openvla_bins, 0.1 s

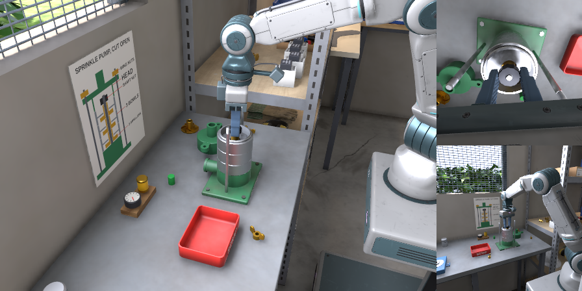R 42 -44 889, -1 83 56, -8 56 -82, 30. Base. Camera 629, 1 -83 -56

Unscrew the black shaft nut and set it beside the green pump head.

128 128 128 128 127 127 47 128 128 128
